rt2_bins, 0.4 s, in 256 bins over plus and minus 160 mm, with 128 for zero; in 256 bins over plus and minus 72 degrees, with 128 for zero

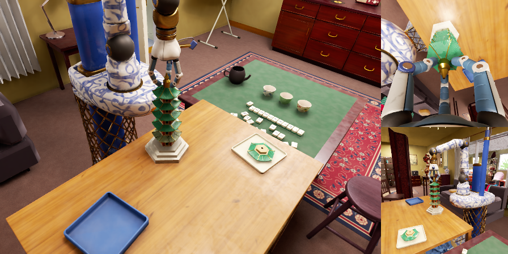R 383 -47 323, 0 0 -100, 57 -82 0, 33, tips 0 -24 146, 21 12 146, -21 13 146. Base. Camera 930 -557 757, -49 59 -64, 73 68 5

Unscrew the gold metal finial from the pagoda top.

0 128 128 128 128 128 56 203 128 130 128 125 126 128 132 126 128 128 128 128
